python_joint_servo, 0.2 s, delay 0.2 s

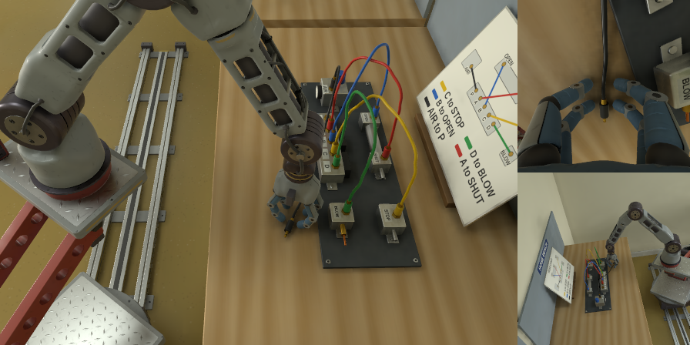R joints 64 37 113 -1 29 14, 494 -459 17, 0 -1 -100, 22 -98 1, 29, tips 19 -23 147, 18 22 147, -18 22 146, -18 -22 146. Torso joints 432. Base. Camera 18 -694 828, 51 36 -78, 58 -82 0
arm.servo_j([1.118, 0.648, 1.976, -0.009, 0.512, 0.239])
arm.gripper.move(0.029)
arm.move_thumb(0.019, -0.023, 0.147)
arm.move_index(0.018, 0.022, 0.147)
arm.move_middle(-0.018, 0.022, 0.146)
arm.move_ring(-0.018, -0.022, 0.146)
torso.move(0.432)
base.move(0.000, 0.000, 0.000)

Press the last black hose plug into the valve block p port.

arm.servo_j([1.118, 0.664, 1.976, -0.009, 0.495, 0.239])
arm.gripper.move(0.000)
arm.move_thumb(0.019, 0.005, 0.133)
arm.move_index(0.018, -0.016, 0.126)
arm.move_middle(-0.018, -0.017, 0.126)
arm.move_ring(-0.018, 0.017, 0.126)
